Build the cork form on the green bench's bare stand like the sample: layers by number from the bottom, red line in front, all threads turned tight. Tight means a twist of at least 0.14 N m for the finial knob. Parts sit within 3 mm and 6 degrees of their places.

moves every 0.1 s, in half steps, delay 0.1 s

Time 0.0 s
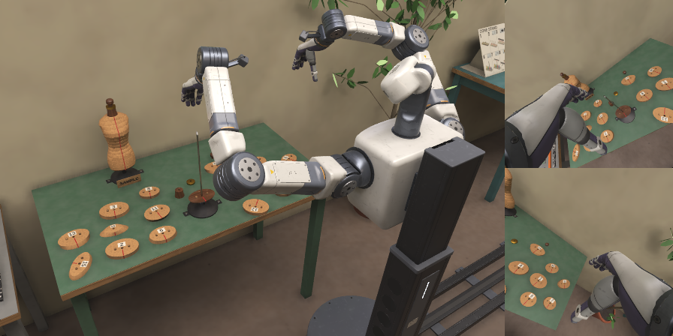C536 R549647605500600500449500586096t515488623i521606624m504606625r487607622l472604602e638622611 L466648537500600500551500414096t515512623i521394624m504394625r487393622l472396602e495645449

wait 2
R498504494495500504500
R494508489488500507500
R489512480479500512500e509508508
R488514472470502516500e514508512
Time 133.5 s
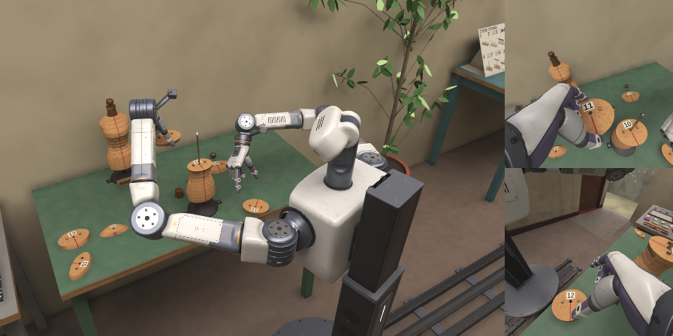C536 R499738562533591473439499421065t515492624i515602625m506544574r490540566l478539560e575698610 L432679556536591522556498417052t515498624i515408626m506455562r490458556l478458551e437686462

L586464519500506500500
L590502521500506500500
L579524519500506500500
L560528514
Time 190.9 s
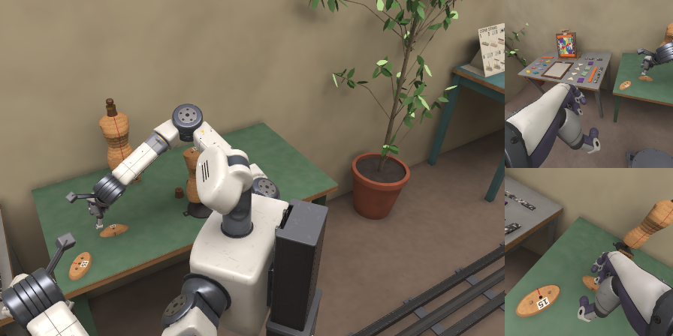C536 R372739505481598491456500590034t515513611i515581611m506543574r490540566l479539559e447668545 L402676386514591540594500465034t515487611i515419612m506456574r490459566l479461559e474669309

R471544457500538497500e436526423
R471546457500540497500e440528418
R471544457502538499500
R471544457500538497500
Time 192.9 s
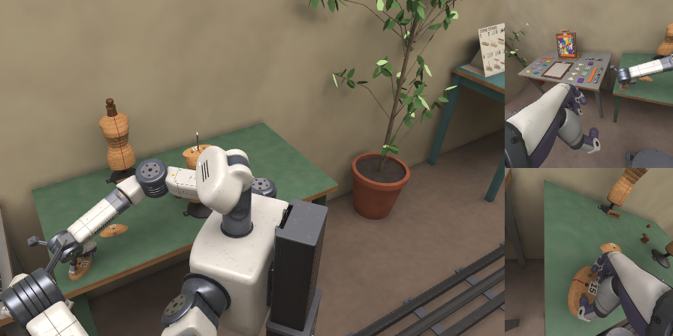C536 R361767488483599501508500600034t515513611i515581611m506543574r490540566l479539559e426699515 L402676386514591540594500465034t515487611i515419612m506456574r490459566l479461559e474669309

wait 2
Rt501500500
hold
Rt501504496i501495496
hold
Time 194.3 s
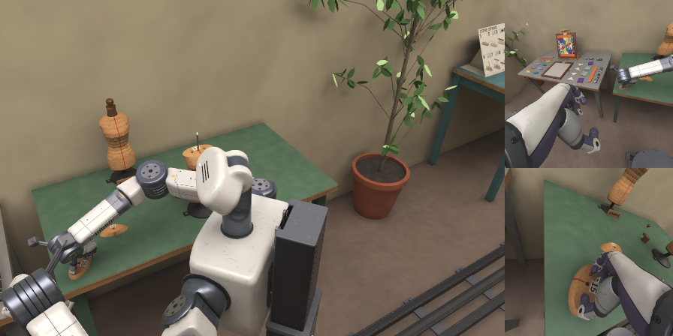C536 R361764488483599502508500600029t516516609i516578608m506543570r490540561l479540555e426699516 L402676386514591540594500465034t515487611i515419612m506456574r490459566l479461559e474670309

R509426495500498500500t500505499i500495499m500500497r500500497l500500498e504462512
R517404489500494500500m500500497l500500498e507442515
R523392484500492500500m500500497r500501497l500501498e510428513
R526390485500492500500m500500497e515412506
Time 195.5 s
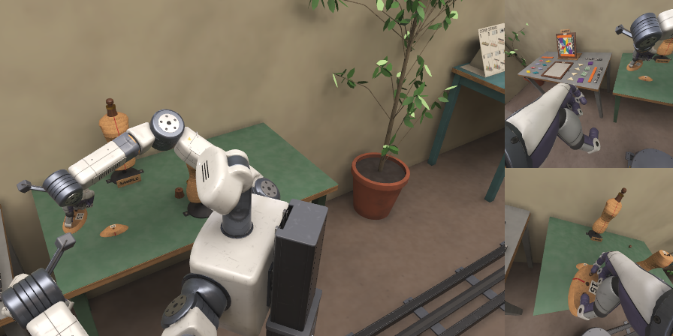C536 R374701479482598499495500600030t516516608i516577609m506545562r490542556l478541551e442650513 L402676386514591540594500465034t515487611i515419612m506456574r490459566l479461559e474669309

R529386485499492498500e547436476
R530386486500492500500e551438475
R533394497500486500500e557442488
R544402514500476500500e563448519
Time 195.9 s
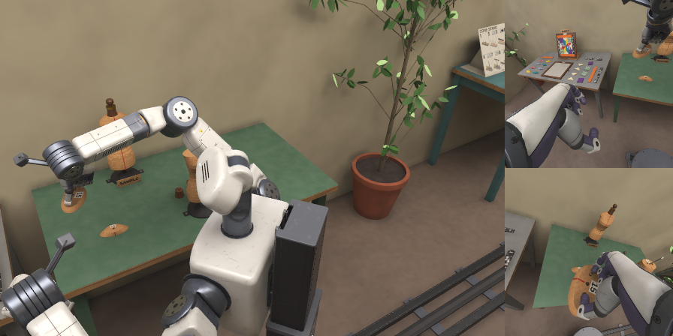C536 R381678477483598498488500599030t516516608i516577609m506545562r490542556l478541551e453636509 L402676386514591540594500465034t515487611i515419612m506456574r490459566l479461559e474669309

R552422533500468500500
R555448551500462500500
R554474562500460500500
R552488566500460500500
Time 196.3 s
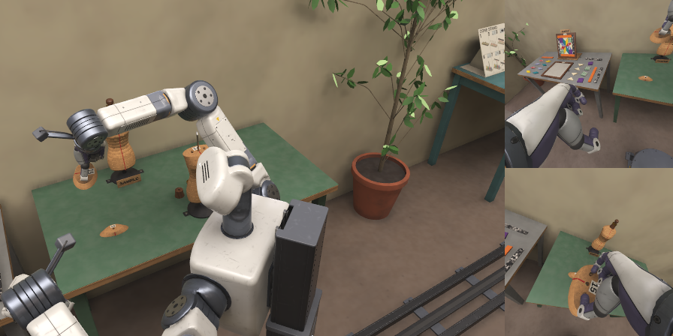C536 R393666487484598493460500592030t516516608i516577609m506545562r490542556l478541551e466632524 L402676386514591540594500465034t515487611i515419612m506456574r490459566l479461559e474669309

R549496566499460498500e564514600
R548500564500460497500
R549500566502460499500
R549500566500462500500
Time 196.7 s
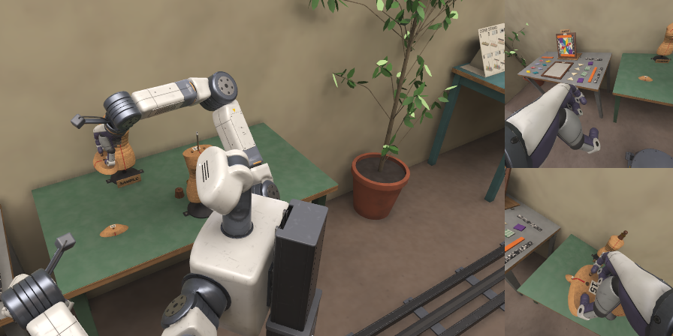C536 R402666498486599490439500579030t516516608i516577609m506545562r490542556l478541551e479636543 L402676386514591540594500465034t515487611i515419612m506456574r490459566l479461559e474669309

R548500567500462500500
R548500567499460498500
R548500564499460498500e567556569
R549500566500460500500
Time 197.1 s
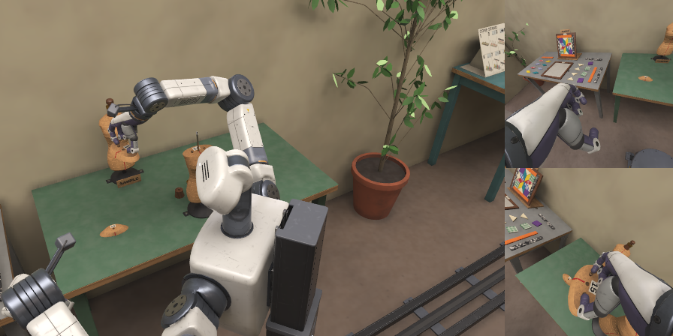C536 R412666511490598486420500559030t516516608i516577609m506545562r490542556l478541551e492647560 L402676386514591540594500465034t515487611i515419612m506456574r490459566l479461559e474669309

R549500566500460500500
R549500566500460500500
R549500566500460500500
R548500564500460500500
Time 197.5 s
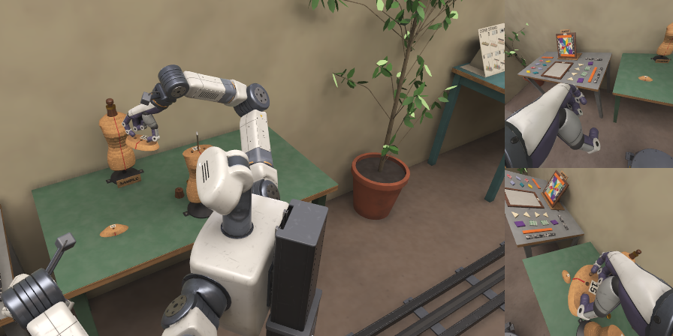C536 R422666524494598484406500535030t516516608i516577609m506545562r490542556l478541551e504660570 L402676386514591540594500465034t515487611i515419612m506456574r490459566l479461559e474669309

R549500566499460498500
R549500566502460499500e547550521
R546500565502460499500e542542515
R547500562500460500500
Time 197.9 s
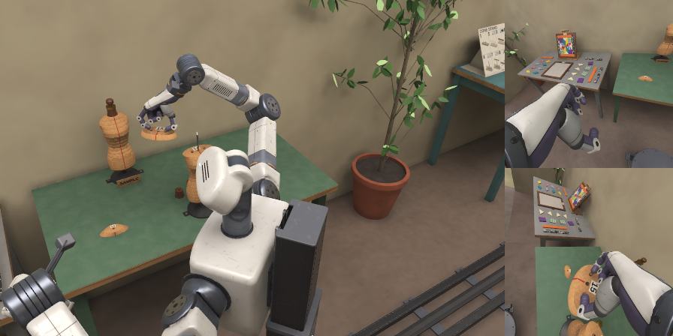C536 R432666538499599483400500507030t516516608i516577609m506545562r490542556l478541551e514671575 L402676386514591540594500465034t515487611i515419612m506456574r490459566l479461559e474669309

R548502564500460500500
R550508563500460500500
R550516563500460500500
R552522559500460500500
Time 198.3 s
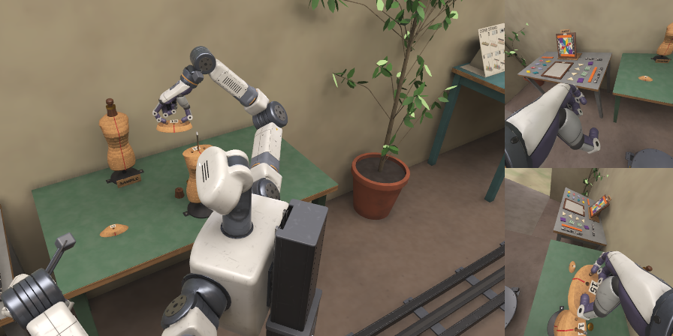C536 R444668552504598483403499476030t516516608i516577609m506545562r490542556l478541551e520679577 L402676386514591540594500465034t515487611i515419612m506456574r490459566l479461559e474669309

R552530556502460499500
R550538550502462499500
R541540539502468499500
R532536531500476500500
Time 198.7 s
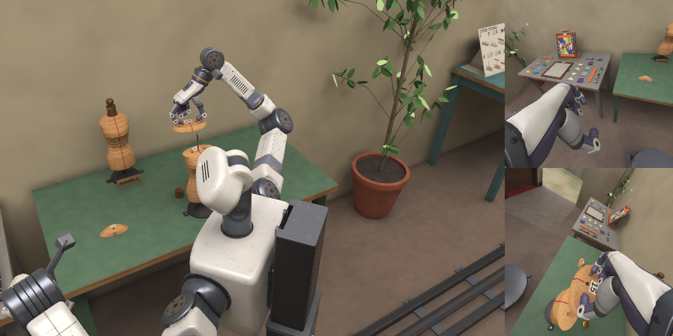C536 R453675560508599485411500455030t516516608i516577609m506545562r490542556l478541551e525686577 L402676386514591540594500465034t515487611i515419612m506456574r490459566l479461559e474669309

R521524517499486498500
R509510508
R501502502502498499500
hold
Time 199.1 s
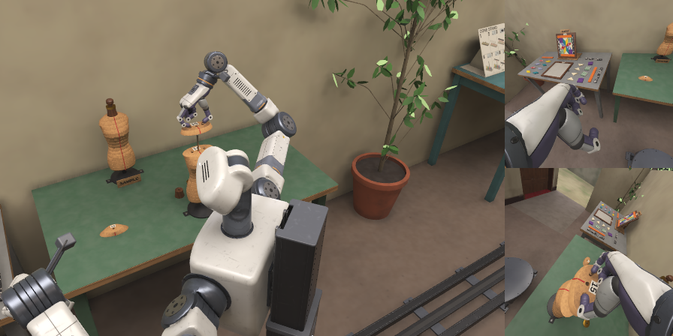C536 R455678563509598485414500449030t516516608i516577609m506545562r490542556l478541551e527688577 L402676386514591540594500465034t515487611i515419612m506456574r490459566l479461559e474669309

hold
hold
R501504502
R501506502
R501510502
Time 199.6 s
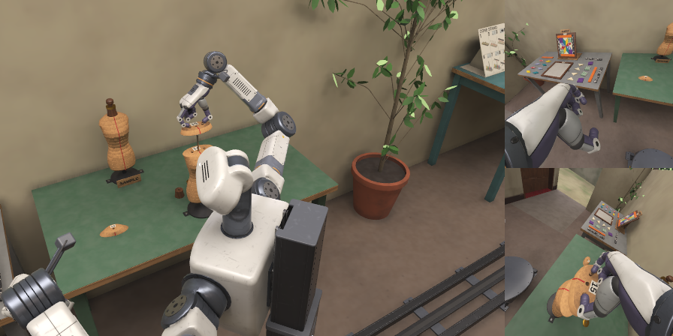C536 R456679563509598485414500449030t516516608i516577609m506545562r490542556l478541551e527689577 L402676386514591540594500465034t515487611i515419612m506456574r490459566l479461559e474669309

R500510500
R500510500
R500508500
R500508500
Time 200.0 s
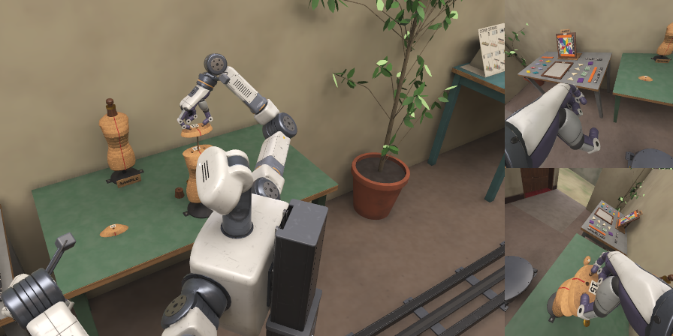C536 R456680563509598485414500449030t516516608i516577609m506545562r490542556l478541551e528690577 L402676386514591540594500465034t515487611i515419612m506456574r490459566l479461559e474669309

R500508500
R500506500
hold
hold
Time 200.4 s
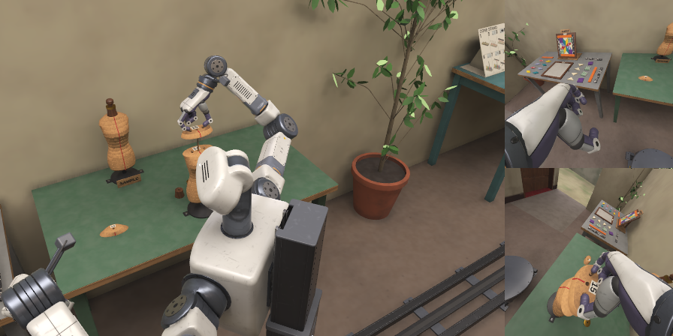C536 R456682563509598485414500449030t516516608i516577609m506545562r490542556l478541551e528690577 L402676386514591540594500465034t515487611i515419612m506456574r490459566l479461559e474669309

hold
R500526500
R500550500
R501568502
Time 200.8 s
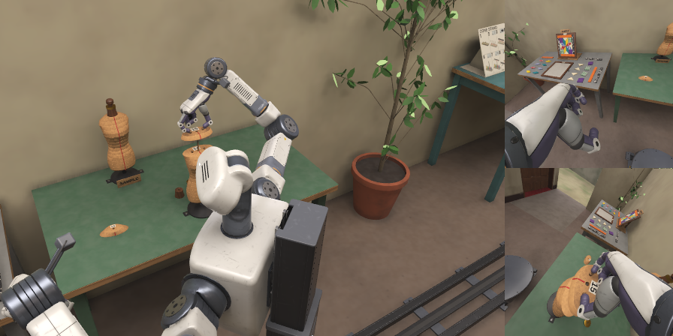C536 R455686563509599485414501449030t516516608i516577609m506545562r490542556l478541551e530693577 L402676386514591540594500465034t515487611i515419612m506456574r490459566l479461559e474669309

R500568503
R500552500
R499532498
R499520498
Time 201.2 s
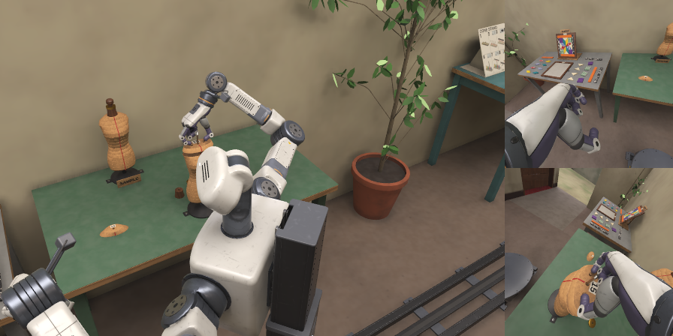C536 R455697563509598485414500449030t516516608i516577609m506545562r490542556l478541551e535697575 L402676386514591540594500465034t515487611i515419612m506456574r490459566l479461559e474669309

R500516500
R501510502
hold
hold
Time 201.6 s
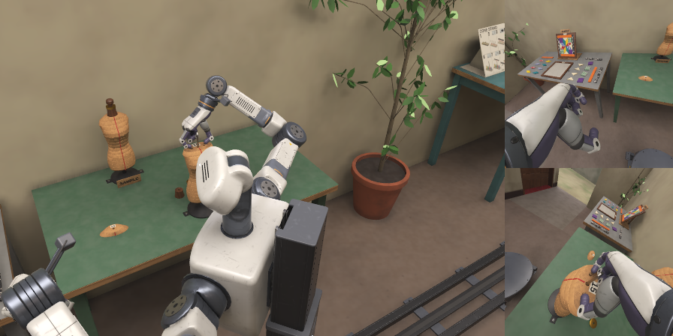C536 R455699563509599485414500449031t516515609i516578610m506545562r490542556l478541551e536698575 L402676386514591540594500465034t515487611i515419612m506456574r490459566l479461559e474669309

Rt500504499i501497500
Rt500501500i500499500
Rt500499502i500501502
Rt499498503i499502503
R500498500t500498502
R500494500t500499501
R500484500
R498466501m500499502r500499502l500499502
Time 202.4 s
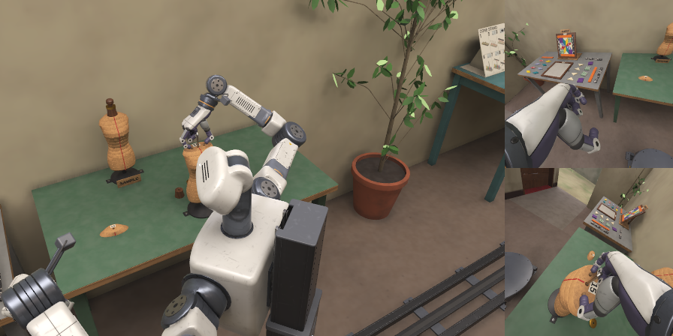C536 R456698563509598485414500449033t516514611i515580612m506545562r490542556l478541551e536697575 L402676386514591540594500465034t515487611i515419612m506456574r490459566l479461559e474669309

R495448504t499499500i500501500m500499507r500500504
R495430507m500498507r500499503l500498505
R491422507m500499507r500499506
R473426501t500499500m500500505e451448506
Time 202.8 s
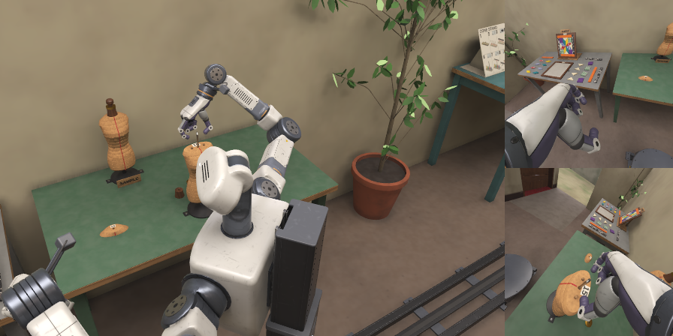C536 R454685565509599485414500449034t515513611i515581612m506543570r490541561l478539556e529692577 L402676386514591540594500465034t515487611i515419612m506456574r490459566l479461559e474669309

R448438493501498502500m500500504r500499505l501500502e448444503
R432462485504498502500r500500502l501500502
R425484483504498502500r500500502
R438496486502498503500l500500502
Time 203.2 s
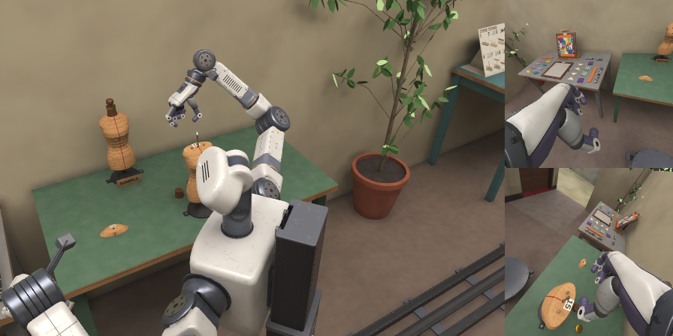C536 R442676562508599487415500448034t515512611i515581612m506543574r490540565l479539558e518682577 L402676386514591540594500465034t515487611i515419612m506456574r490459566l479461559e474669309

R456500489
R478500495501500502500
hold
hold
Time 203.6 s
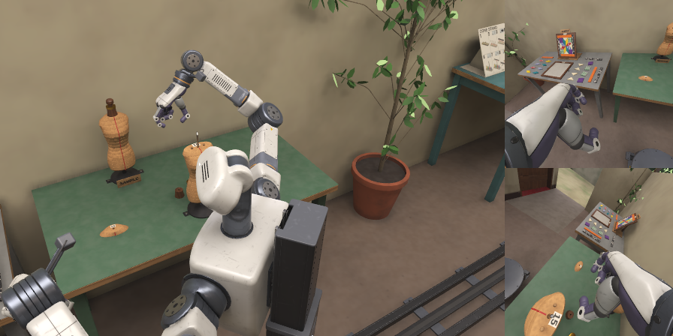C536 R436676561508599488415500447034t515512611i515581612m506543574r490540566l478539559e514680577 L402676386514591540594500465034t515487611i515419612m506456574r490459566l479461559e474669309

hold
R500496500 L500496500
R500486500e504484499 L500484500e500484500
R500468500e504466499 L500468500e500466500
R502452499e503452500 L500454500e500452500
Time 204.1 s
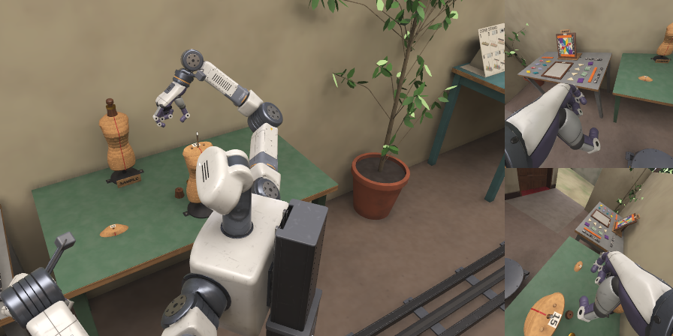C536 R436674561507599488415500447034t515512611i515581612m506543574r490540566l478539559e514676577 L402673386515591540594500465034t515487611i515419612m506456574r490459566l479461559e474666309

R502444499e497448500 L500444500e498448501
R500442500e496448498 L500442500e498448501
R498448501e497452500 L500448500e498452501
R500454500e500456500 L500456500e500456500
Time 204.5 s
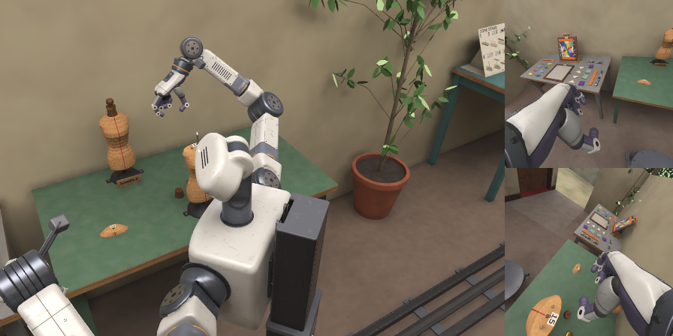C536 R436663561507599488415500447034t515512611i515581612m506543574r490540566l478539559e514666577 L402662386514591540594500465034t515487611i515419612m506456574r490459566l479461559e474656310

R500456500e503456500 L500456500e500456500
R500458500e503456500 L500458500e500456500
R500464500e506458501 L500462500e502458499
R500478500e507472502 L500476500e503470498
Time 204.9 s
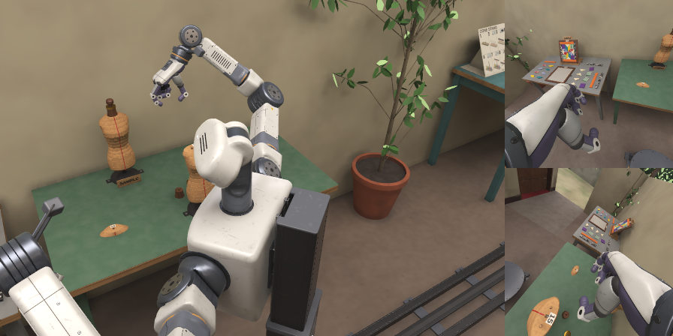C536 R436654561507599488415500447034t515512611i515581612m506543574r490540566l478539559e514657577 L402653386514591540594500465034t515487611i515419612m506456574r490459566l479461559e474647310

hold
hold
hold
hold
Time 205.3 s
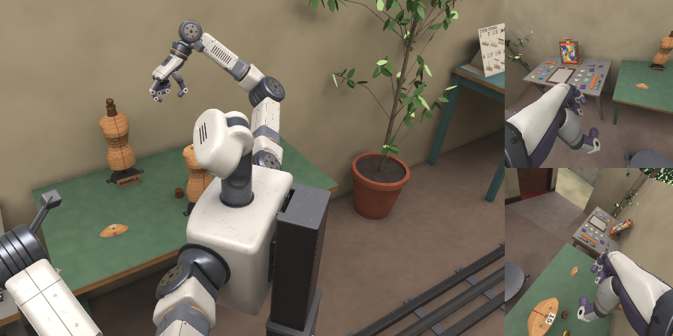C536 R436652561507599488415500447034t515512611i515581612m506543574r490540566l478539559e515656577 L402652386514591540594500465034t515487611i515419612m506456574r490459566l479461559e474645309

L500500500
B500499499
B498497491
B495494477
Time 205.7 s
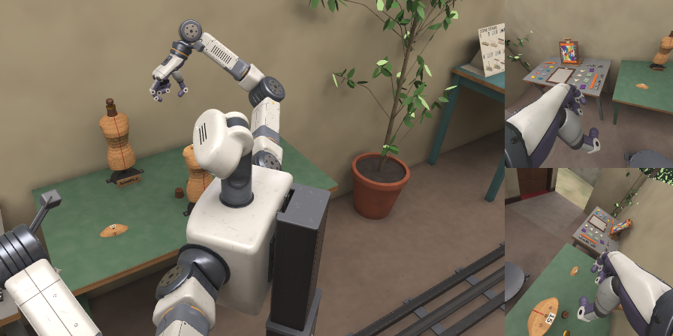C536 R439652562507599488414500449034t515512611i515581612m506543574r490540566l478539559e516655577 L401652388515591540593500464034t515487611i515419612m506456574r490459566l479461559e473645310

B491489461
B488484447
B486480437
B485478431
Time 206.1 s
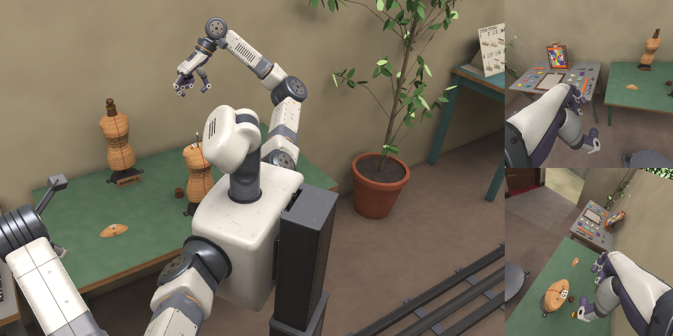C536 R463652574506599487408500461034t515512611i515581612m506543574r490540566l478539559e543655578 L402652406521591537587500451034t515487611i515419612m506456574r490459566l479461559e462645320

B486476430
B489477433
B491479439
B494483450
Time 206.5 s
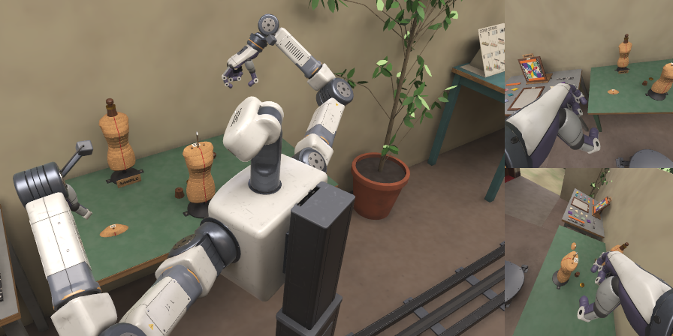C536 R501652587502599486402500480034t515512611i515581612m506543574r490540566l478539559e580656575 L408651435527591532576500435034t515487611i515419612m506456574r490459566l479461559e449645338

B496488466
B498494482
hold
hold
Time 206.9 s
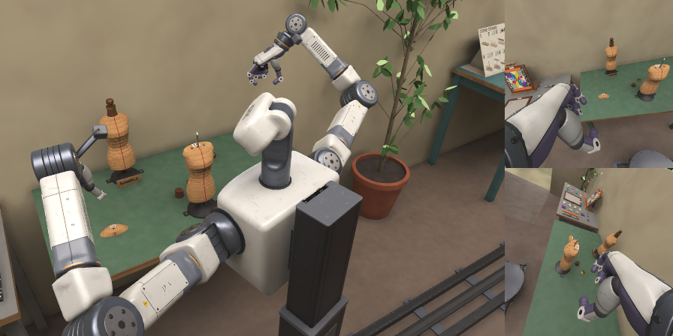C536 R513652590501599486401500487034t515512611i515581612m506543574r490540566l478539559e591656573 L411651445529591530572500430034t515487611i515419612m506456574r490459566l479461559e445645345

hold
hold
hold
hold
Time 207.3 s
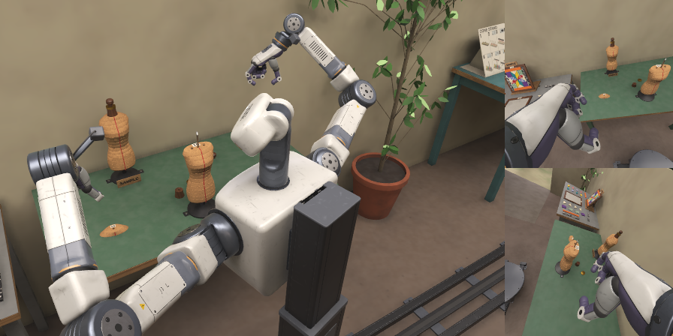C536 R513652590502599486401500486034t515512611i515581612m506543574r490540566l478539559e591655573 L410652444529591530572500430034t515487611i515419612m506456574r490459566l479461559e445645345

Le471526502
Le445550505
Le432562511
Le432558518
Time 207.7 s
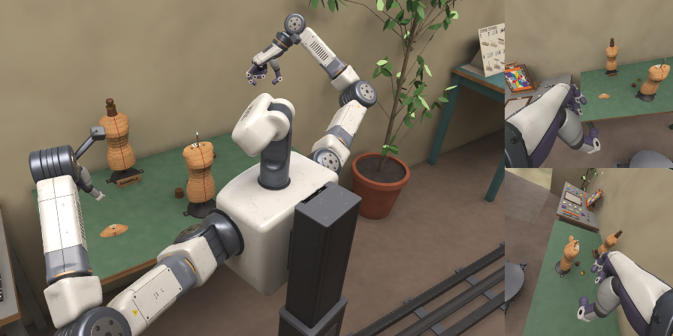C536 R512652590502599486401500487034t515512611i515581612m506543574r490540566l478539559e591655573 L410652444529591531572500430034t515487611i515419612m506456574r490459566l479461559e436653346

Le432558523
Le434554529
Le436554532
Le445544533
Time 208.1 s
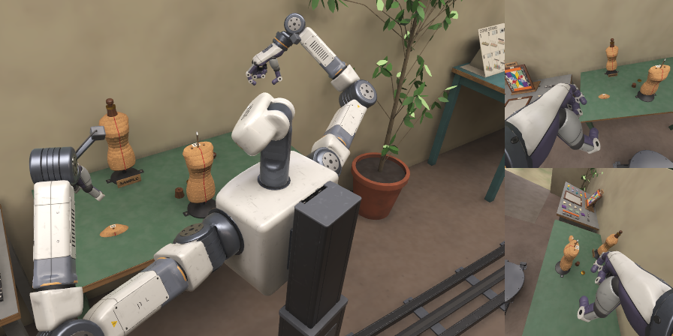C536 R513652590502599486401500487034t515512611i515581612m506543574r490540566l478539559e591655573 L410651444529591531572501430034t515487611i515419612m506456574r490459566l479461559e423664351

Le463528524
hold
hold
hold
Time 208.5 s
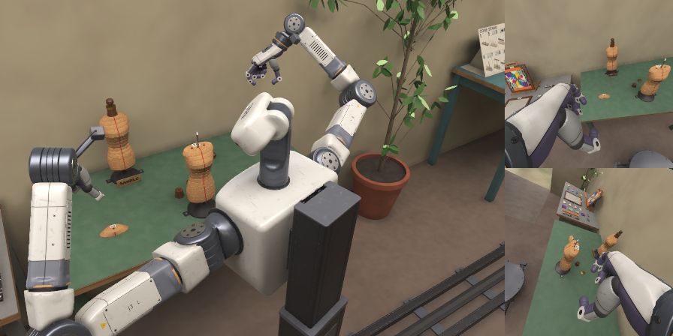C536 R513652590502599486401500486034t515512611i515581612m506543574r490540566l478539559e591655573 L410652444529591530572500430034t515487611i515419612m506456574r490459566l479461559e419668355

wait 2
Li500499501
Lt500503504i501495506m500500507
Lt503511511i503487512m499494526
Lt499518512i505480511m499469545
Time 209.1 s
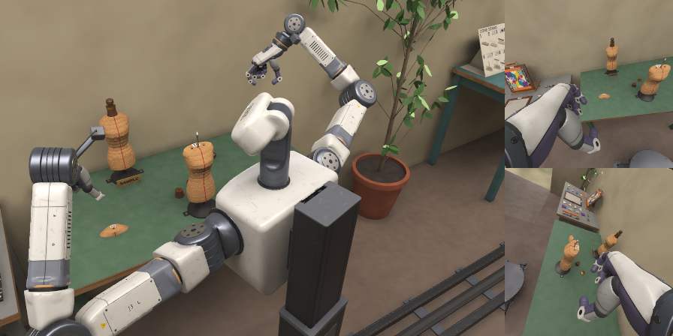C536 R513652590502599486401500487034t515512611i515581612m506543574r490540566l478539559e591655573 L410652444529591530572500430041t516491616i516413619m506457584r490459566l479461559e419668355

Lt497520507i505482506m500445542
Lt501514502m501449524
Lt500506500i504497500m501466506
Lt501503500m501485500
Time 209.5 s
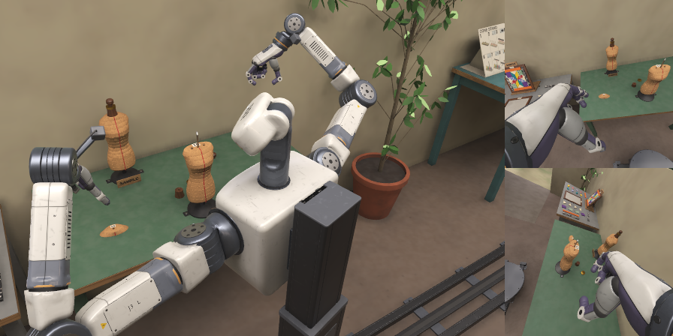C536 R513652590502599486401500487034t515512611i515581612m506543574r490540566l478539559e591655573 L410652444529591530572500430096t516511623i521395624m506404626r490459566l479461559e419668355

hold
L498506504t499492501i501508501m500509499
L492522519498502501500t500484501i500512501
L487542538495504504500i500513501m500511500
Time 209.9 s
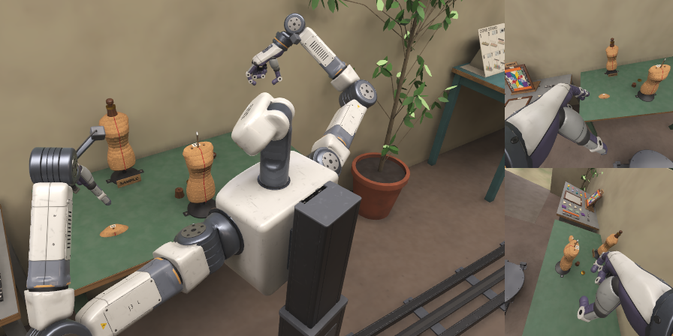C536 R513652590502599486401500487034t515512611i515581612m506543574r490540566l478539559e591655573 L410652445529591530572500430092t515507624i524400626m506400625r490459566l479461559e419668354

L481562556494508505500t500488500i500511500m500512500
L475576568493508508500t500499500i501500500m500502500
L471584574493508508500t500493500i500503500m500505500r500500499l500500499
L473586575493508508500t500496500i500503500m500504500r500501500l501500500
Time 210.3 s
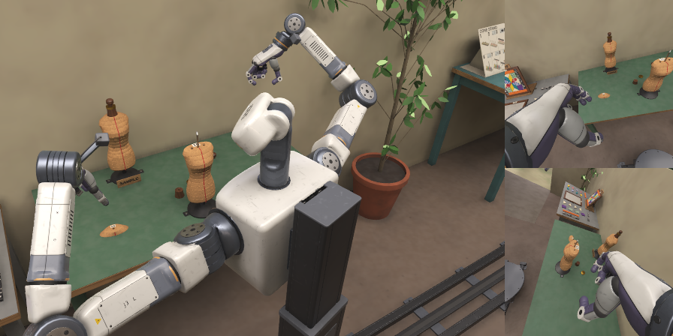C536 R513652590502599486401500487034t515512611i515581612m506543574r490540566l478539559e591655573 L405665456527593525568500427070t515495624i524409626m506411625r490459566l479461559e412671360

L473586575493508508500i500503500
L474588574495508509500i500503500l500500501
L474590574493510511500i500499500m500501500
L474588574493508511500t500496500i500501500m500502500r500499499l500500499
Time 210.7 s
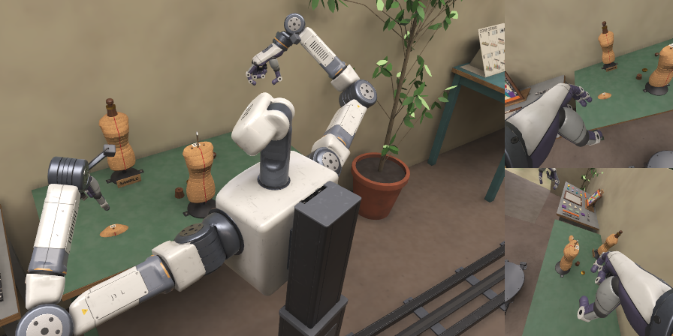C536 R512652590502599486401500487034t515512611i515581612m506543574r490540566l478539559e591655573 L400683471523595519563500423061t515490624i524413626m506415625r490460566l479461560e403679371

L474588574495508509500t499500500i500499500m500501500r500499500l501500500
L474590574495508509500t500496500i500502500m500502500r500500499l500500499
L473588572495508509500t500502500i500503500m500499500r500500501l500500501
L473588572495508509500
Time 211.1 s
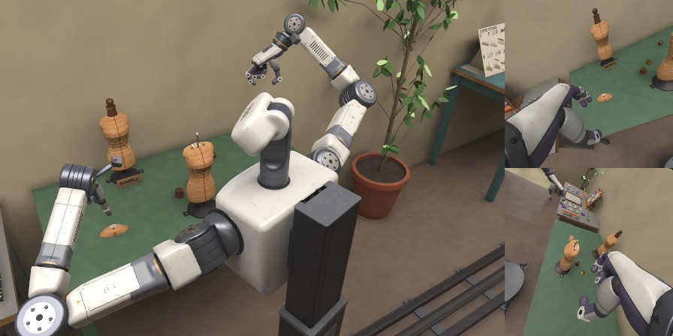C536 R513652590502599486401500487034t515512611i515581612m506543574r490540566l478539559e591655573 L395701485519597513558500419058t515488624i524414626m506417625r490460566l479461559e397690385

L473588572495508509500m500499500
L473590572495508509500
L473590572495508509500
L473590572495508509500
